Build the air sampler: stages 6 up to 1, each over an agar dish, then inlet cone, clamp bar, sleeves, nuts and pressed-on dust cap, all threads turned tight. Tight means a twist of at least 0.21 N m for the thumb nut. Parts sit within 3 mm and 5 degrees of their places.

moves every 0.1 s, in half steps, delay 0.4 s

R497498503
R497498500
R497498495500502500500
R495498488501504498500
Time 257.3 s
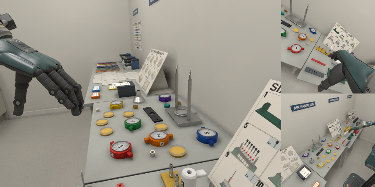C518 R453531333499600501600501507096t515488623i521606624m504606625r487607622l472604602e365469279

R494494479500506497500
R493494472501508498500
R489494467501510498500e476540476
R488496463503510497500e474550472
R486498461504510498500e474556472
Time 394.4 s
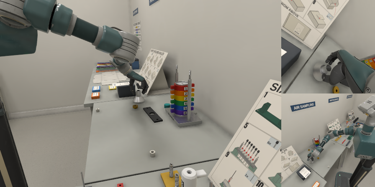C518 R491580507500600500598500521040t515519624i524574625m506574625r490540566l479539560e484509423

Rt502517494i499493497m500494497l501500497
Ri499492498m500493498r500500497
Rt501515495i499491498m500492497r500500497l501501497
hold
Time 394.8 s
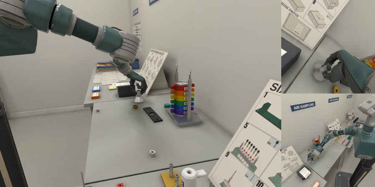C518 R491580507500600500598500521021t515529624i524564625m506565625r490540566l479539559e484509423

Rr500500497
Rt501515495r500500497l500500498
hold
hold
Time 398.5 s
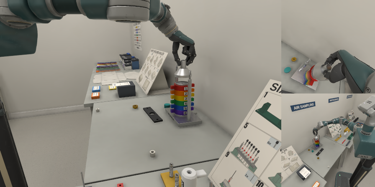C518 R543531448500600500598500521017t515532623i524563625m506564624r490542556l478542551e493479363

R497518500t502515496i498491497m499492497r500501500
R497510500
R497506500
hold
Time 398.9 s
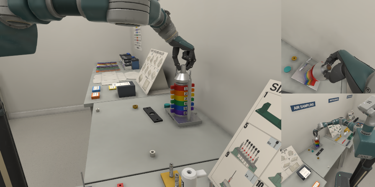C518 R543537449500600500598500521017t515532623i524563625m506564624r490542556l478542551e493481363

R497502500
hold
hold
Rt501508498i500496499m500497499
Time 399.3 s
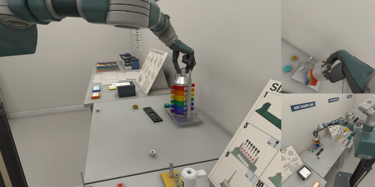C518 R543540449500600500598500521017t515531624i523563625m505563624r490543556l478542551e493482363

R497500500t500501500i500500501m500499500
Rt500499500i500501500m500501500
R497498500t500498500i500502500m500502500
R497486500t500498500i500502500m500503500
R497470500t500498500i500503500m500503500
R497454500t500492500i500508500m500508500r500499502l500499503
R494448500t500492500i500508500m501507501r500498506
R496456502m501506501r500499505l501498506
R497470500r500499503l500499504e502484501
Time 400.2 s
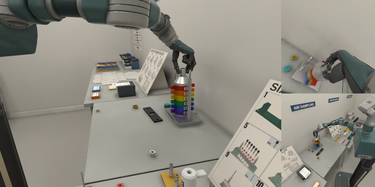C518 R543539449500600500598500521022t515528624i523565625m505565624r490543556l478542551e493482363

R497486500r500500502l500500503
Ri500501500m500501500r500500502l500500502
Rr500500503
hold
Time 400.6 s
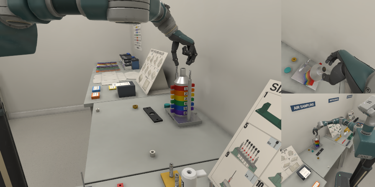C518 R543530449500600500598500521037t515521624i523573625m506573625r490541561l478540554e493479363

Rr500500502l501500501
hold
R496498502r500499501
Rr500499501l500499501
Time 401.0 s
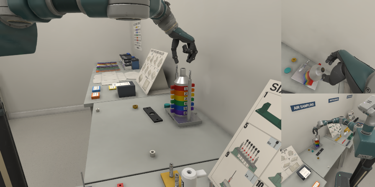C518 R543528449500600500598500521039t515520624i523574625m506574625r490541563l478540558e493478363

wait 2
Rt500499501i500502501m500499500
Rt500492502i499509502m499491497
Rt500481501i496519501m499478480
Rt500474499i494523499m500471460
Rt500476497i494522497m501479455
Ri495514497
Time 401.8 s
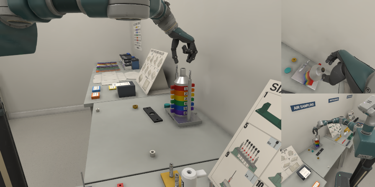C518 R543528449500600500598500521040t515519624i523575625m506574625r490540566l478539560e493478363

Rm501498490
Rm500500496
hold
hold
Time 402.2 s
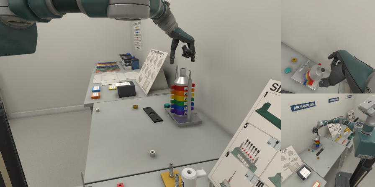C518 R543528449500600500598500521062t515495625i518599626m506545588r490540566l478539560e493478363

hold
hold
hold
hold
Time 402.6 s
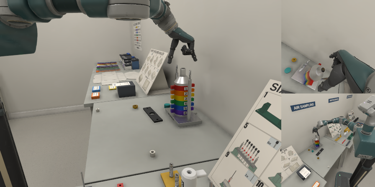C518 R543528449500600500598500521071t515488623i515605624m506543574r490540566l478539560e493478363

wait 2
R478498504503502500500t500504501i500499500
R457498510507506501500t501512502i500494502
R429500517514508502500t501515501i500489502
R408506523519510503500t500514496i500489500
R399530524519508503500t500511491i500491498
R409558522519504503500t500511484i500492492
R433588516517498502500t500509486i500489484
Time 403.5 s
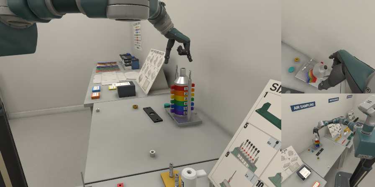C518 R537528450500600504598500518062t515495624i515600625m506543574r490540566l478539560e493478362

R458606511514492502500t500505491i501490484e489536488
R472616507511488502500t500503498i500499501e489536491
R478616507511488502500t500507498i500497503m500500498r500501498l501501498e490540496
R478616507511488502500t500501500i500499499m500501500r500501500l501500500e489546501
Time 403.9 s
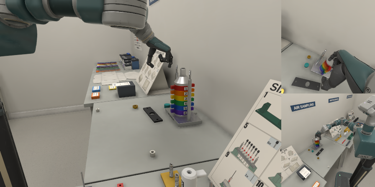C518 R517537455498598518599500513038t516512613i515586621m506543574r490540566l478539560e492482360

R479612506510488501500t500504499i501492492m500500499r500500499l500500499e489544504
R480598504509490502500t500506499i501491493m500500497r500500497l500500498
R485580502507492501500t500497500i500502497m500500501r500500501l500500501
R490556502506494500500
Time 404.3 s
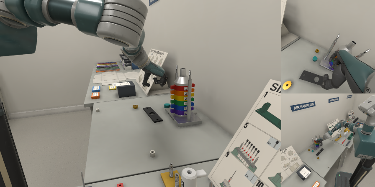C518 R511561457494596527598500521028t516518607i515579616m506543573r490540565l479539559e490491358

R493534502503496500500r500500502l500500502
R496516502m500500501r500500501
hold
R497498500500500500500
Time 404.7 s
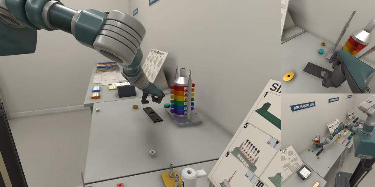C518 R508581458491594532596500528024t516520607i516574608m506544573r490540564l479539558e487500360

hold
R497500500
R498510499
R498522499500498500500
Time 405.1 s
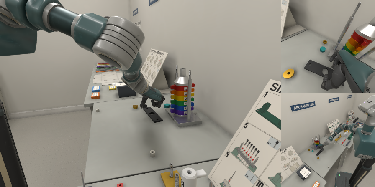C518 R507585459490594533596500530031t516515607i516578608m506544574r490540566l478539560e487503361

R497532500
R497538500
R497536500e499514513
R498528499
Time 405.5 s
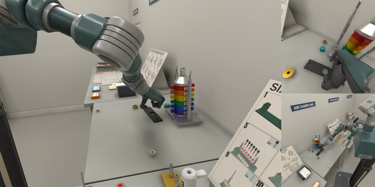C518 R507586458490594533595500530031t516515607i516578608m506544574r490540566l478539560e486503361

R499520502
R497514500
hold
hold
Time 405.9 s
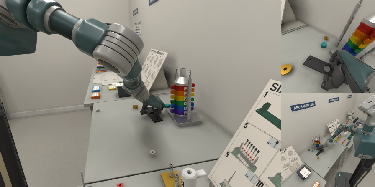C518 R507594458489594533595500531031t516515607i516578608m506544574r490540566l478539560e486506363

hold
Rt500502499i500497499
Rt500504499i500495499
Rt500505499
Rt500505500i500495501
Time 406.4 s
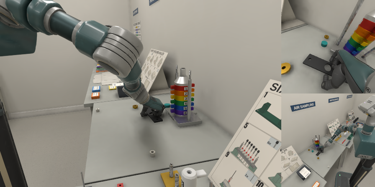C518 R507596458489594533595500530031t516516607i516578608m506544574r490540566l478539560e486508364

Rt500504500i500495500
Rt499501500i500499500
Rt500505499i501495498m500500497r500500498l500500498
Rt500509498i501491497r500500497l501500497
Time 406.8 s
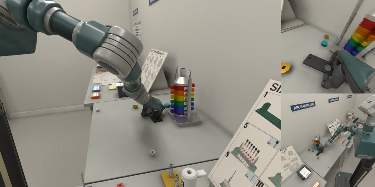C518 R507596458489594533595500530025t517519606i516574607m506544574r490540566l478539560e486508364

Rt501510497i502490496m500500497
Rt501511497i502489496m500500497r500500497l501501497
Rm500500497r500500497
Rm500500497l500500498
R499496502t500510498i501490497m500500497r500500497l500500498
R499482502t500509498i501491497m500500497l500500498
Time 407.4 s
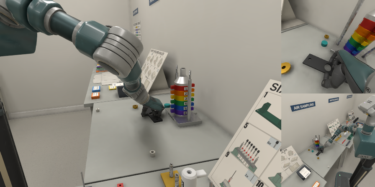C518 R507596458489594532595500530023t517520606i517572607m506544571r490540563l479539557e486508364

R500460500t499505499i500495499m500500497r500501497l500501498
R503426497501502498500m500500497r500501497l500501498
R507400495500506500500m500500497l500501498
R514386493500510500500t501506498i501493498m500501498r500501498e511440472
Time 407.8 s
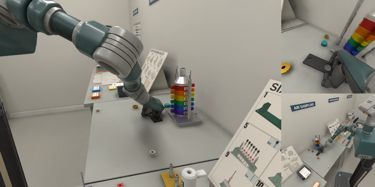C518 R507596458489594532595501530023t517520607i517572607m506544567r490540560l479540554e486508364

R521382492500512500500t501508498i501492497l500501499
R523380489500514500500t501509498i501491497m500501499r499501499
R525382487500516500500t501510497i502490496r499502499
R527382487500516500500t501511497i502489496
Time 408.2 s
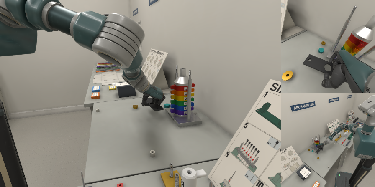C518 R509579458491594533596500527023t516520607i517573608m506544564r490541557l478541552e487501359

R532386488500514500500e500456484
R549396487500508500500e501454487
R571412485e499464489
R590438486500496500500
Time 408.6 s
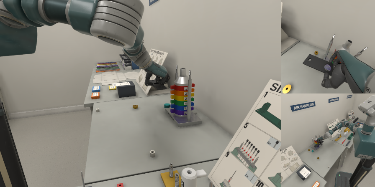C518 R515554455495594534599500516023t517520607i517572608m506545563r490543556l478542551e488490354

R600462486500490500500
R594482490500488500500
R577494491500490500500
R551504494501494498500
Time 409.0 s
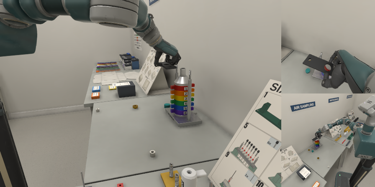C518 R528533452496594534599500512023t517520607i517572608m506545563r490543556l478542551e488481351

R527508497501496498500
R507506498
hold
R497500500
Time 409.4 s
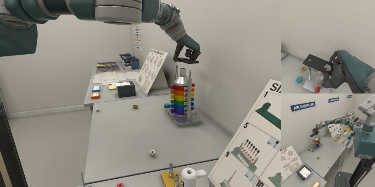C518 R547531450493594534598501519023t517520607i517572608m506545563r490543556l478542551e489480353

hold
R494498500
R477500499
R463504494501502498500
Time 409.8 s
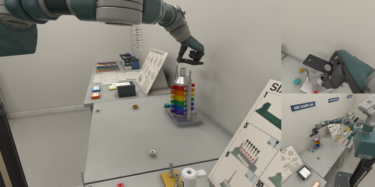C518 R550532450493594534598500521023t517520607i517572608m506545563r490543556l478542551e489480354

R463510494
R473514495500502500500
R486514498
R494510500
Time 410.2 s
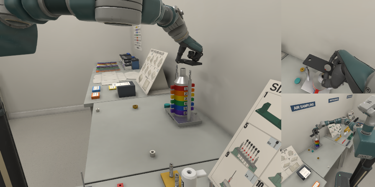C518 R547532449493594534598500520023t517520607i517572608m506545563r490543556l478542551e489480353

R496508502
R497508500
R497506500
R497506500
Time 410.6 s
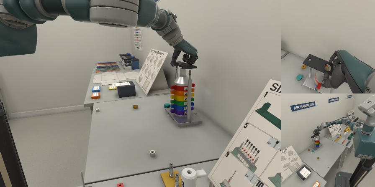C518 R543535448494594534598500519023t517520607i517572608m506545563r490543556l478542551e487481350

R497506500
R497506500
hold
R497500500
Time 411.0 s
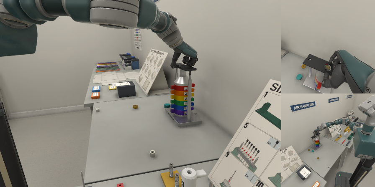C518 R543537448493594534598500519023t517520607i517572608m506545563r490543556l478542551e487482351

hold
hold
R496508502
R496516502
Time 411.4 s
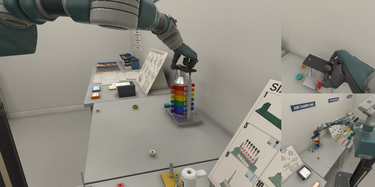C518 R543539448493594534598500519023t517520607i517572608m506545563r490543556l478542551e487482351

R497522500
R497520500
R497518500
R497516500
R496514502
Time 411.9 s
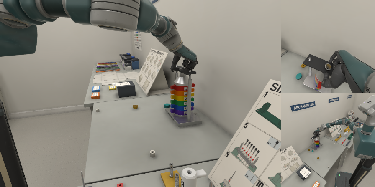C518 R543541448493594534598500519023t517520607i517572608m506545563r490543556l478542551e488483351

R496508502
R497502500
hold
hold
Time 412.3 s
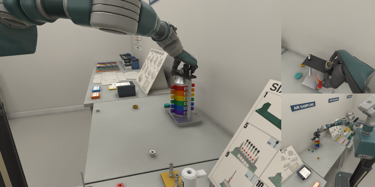C518 R543545448493594534598500519023t517520607i517572608m506545563r490543556l478542551e488484352

hold
R497500500t501511497
Rt502509501i500494503m500500501
Rt501501511i498509514m500499503r500499502
Rt500485517i497528516m500498507r500497503l500499501
Rt498471514i498532510m500500508r500498506l501498505
Rt497470506i501522503m500500506l501497505
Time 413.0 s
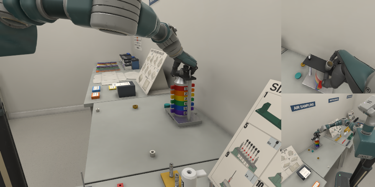C518 R543546448493594534598500519023t517520607i517572608m506545563r490543556l478542551e488485352

Rt500481500m500500506r500500504l501498506
Rt499493499i501501500
Rt500497500r500500502l500501503
Rr500500502l500500502
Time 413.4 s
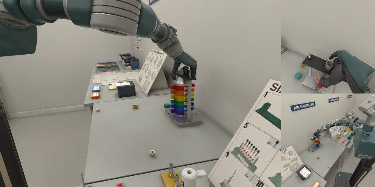C518 R543547448493594534598500519056t516502624i514602624m506544570r490541560l478540554e488485352

Rr500500502
Rr500500502
hold
Rt500503501i500498501r500499501
R497486500t500510501i500488502e500490497
R497468500t500515501i500483502e500482494
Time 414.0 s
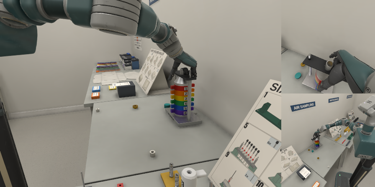C518 R543546448493594534598500519071t516488623i515605624m506543575r490541565l478539559e488485352

R496440502t500513500
R493412502t500510500i500490500
R472412507497498500500t500511500i500490500
R437440517496494499500t500515500i500490500
R411484526493492499500i500490500
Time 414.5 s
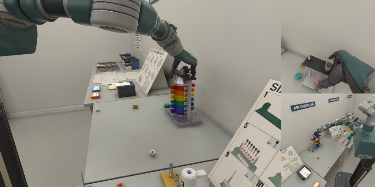C518 R543543448494594534598500519056t516497625i515594626m506543575r490540566l478539560e488483351

R400526529490490499500t500503500i500498500m500500499
R396552531489490498500t500508499i501490499m500500497r500501498l501501498
R396558531490490496500t500501500i500498500m500500499r500501500l501500500e510518522
R394556530491490498500t500504499i500493499e512518529
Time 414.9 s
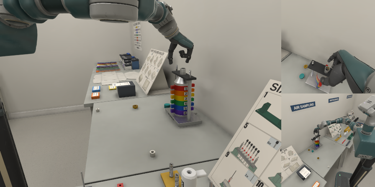C518 R537528450493594533598500521035t516512625i515581626m506543575r490540566l478539560e487479350

R394556530491490498500t499499500i499502500m500500502r500500501l500500501
R394556530490490496500
R394558530490490496500
R396556531490490496500
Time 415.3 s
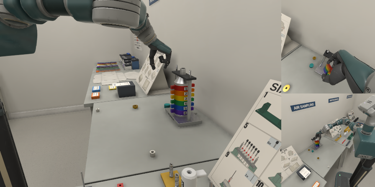C518 R516536456493596525596499528022t516521624i516572625m506543573r490541565l479539558e489482353

R396556531490490496500t500499500e512546572
R394556530490490496500
R394556530490490496500
R394558530491490498500
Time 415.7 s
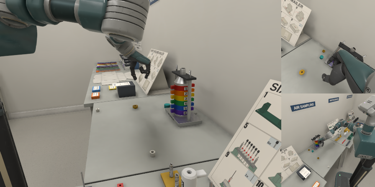C518 R493548461494598518594499535024t515520624i515574625m506543574r490541566l479539559e492489363

R394558530491490498500e480562589
R396556528491490495500e472560593
R397554529491490495500e463560590
R405550526493490496500e458556578
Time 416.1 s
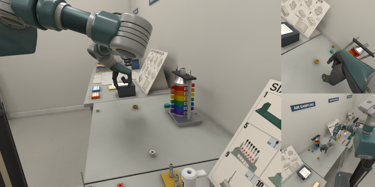C518 R471560467496599511591499542024t515519624i515574625m506543574r490541566l479539559e493501381

R419542522493492496500e459546565
R439532515494494498500e466532548
R460522510496496499500
R478512504
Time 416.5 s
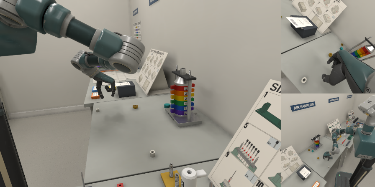C518 R449573473498600504587500548024t515519624i515574625m506543574r490541566l479539559e487515400

R490504502
hold
hold
hold
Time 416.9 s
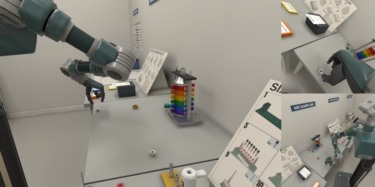C518 R436580476500600500585500553025t515519624i515574625m506543574r490541566l479539559e479523411

hold
hold
R500500500
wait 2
R497502500i500499500
R498516499t500505500i500495500
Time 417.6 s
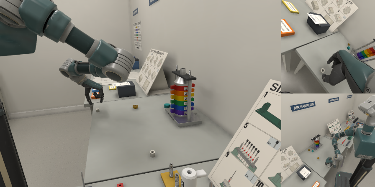C518 R435580477500600500585500553025t515519624i515574625m506543574r490541566l479539559e478524412

R500532497
R503542497
R501542498t500504500i500495499m500500499e494508498
R497534500t500500501i500499500m499500500
R497522503501500498500t501503499i501495499m500500499
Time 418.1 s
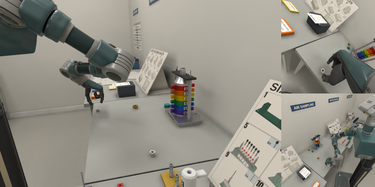C518 R435582476500600500585500553023t515520624i515573625m506543574r490541566l479539559e478524411

R497510500t500499500i500501500m500500501
R498504499
hold
Ri499502501
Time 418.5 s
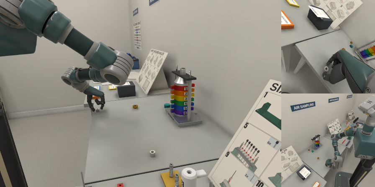C518 R436590476500600500585500553015t515525624i515568625m506543574r490541566l479539559e477526410

Rt500501501i499499501
R498502499t500507500i500494500
R498500499t500504500i500496500
Rt501507499i501493499m500500499r500500499l500500499
Rt501510497i501490497m500500497r500500497l500500497
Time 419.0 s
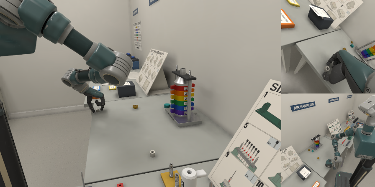C518 R435591476500600500585500553016t515525624i515568625m506543575r490541566l479539559e477526410

Rt501512497i501489497l501500497
Ri501491497m500500497r500500497
R497498500t500506498i501494498m500500497r500500497l501501498
R497496500t500503499i501497499m500500497l501500498
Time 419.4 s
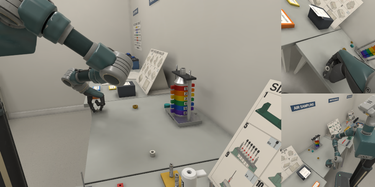C518 R435591476500600500585500553010t515528624i515563625m506543575r490541566l479539559e477526410

R499480502t500502500i500498500m500500497r500500497l500500498
R503462500m500500497r500501498l500501498
R520436499500502500500e525470496
R544420496500504500500t500504499i500496499e539454486
